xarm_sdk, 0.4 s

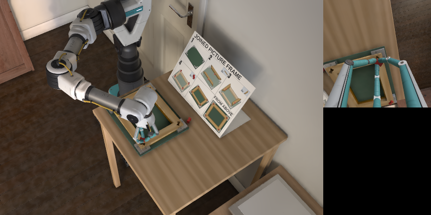R 608 -251 921, -3 -3 -100, -69 -73 5, 5, tips 0 -8 198, 8 5 199, -8 4 199. Base. Camera 1371 -647 2322, -50 32 -81, 53 85 1
arm.set_servo_cartesian([608.0, -251.5, 920.9, 177.4, 0.0, -43.3])
arm.set_gripper_position(23)
arm.move_thumb(0.0, -8.4, 198.1)
arm.move_index(7.6, 4.7, 199.1)
arm.move_middle(-7.9, 4.2, 199.0)
base.move(0.0, 0.0, 0.0)

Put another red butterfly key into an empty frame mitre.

arm.set_servo_cartesian([609.0, -251.5, 904.9, 177.4, 0.1, -42.8])
arm.set_gripper_position(53)
arm.move_thumb(0.0, 4.6, 193.2)
arm.move_index(-14.1, -6.4, 188.4)
arm.move_middle(13.3, -7.3, 189.6)
base.move(-0.2, 0.0, 0.0)
